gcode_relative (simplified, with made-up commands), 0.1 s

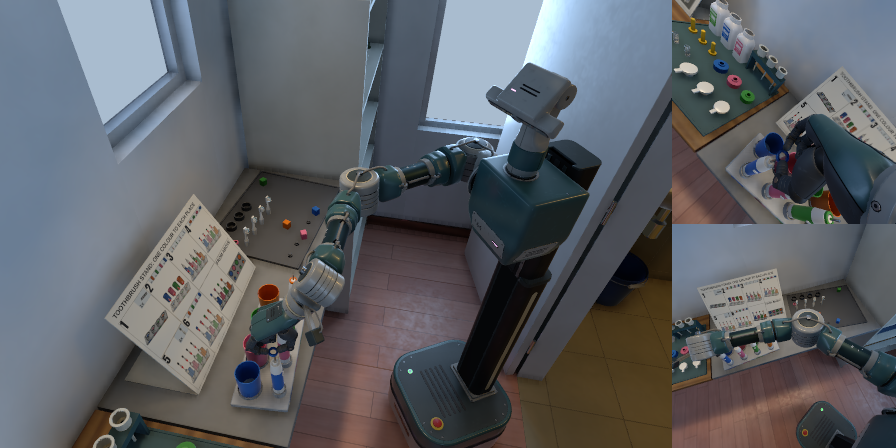R 690 125 181, -1 1 -100, 98 -21 -1, 7, tips 17 31 107, 18 61 108, 7 45 62, -10 43 56, -22 42 51. Base. Camera 749 643 1002, -26 -70 -66, -94 33 2

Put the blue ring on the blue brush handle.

G91 G1 X-0.4 Y0.2 Z-4.7 A-0.6 B-0.1 C0.5 S0.0
